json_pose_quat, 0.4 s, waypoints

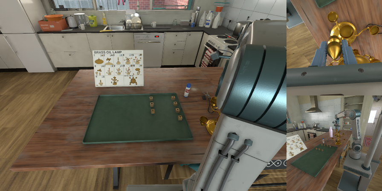R 434 -204 1206, 1 0 -100, 96 -29 1, 28. Base. Camera 8 149 1542, 76 0 -65, -1 -100 0
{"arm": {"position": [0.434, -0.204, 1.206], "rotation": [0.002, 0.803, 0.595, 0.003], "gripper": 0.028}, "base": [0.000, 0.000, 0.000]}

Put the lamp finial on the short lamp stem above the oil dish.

{"arm": {"position": [0.448, -0.299, 1.219], "rotation": [0.003, 0.639, 0.769, 0.005], "gripper": 0.000}}
